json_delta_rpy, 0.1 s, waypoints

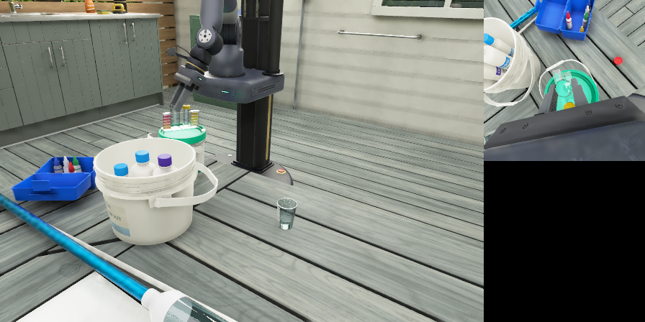R 465 119 233, 51 -21 -83, -37 -93 1, 29. Camera 1178 876 527, -74 -52 -43, -58 81 2

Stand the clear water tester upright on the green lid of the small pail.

{"arm": {"position": {"x": 1.3, "y": 0.3, "z": -7.9}, "rotation": {"roll": -0.3, "pitch": -0.3, "yaw": -0.5}, "grip": 0.19}}
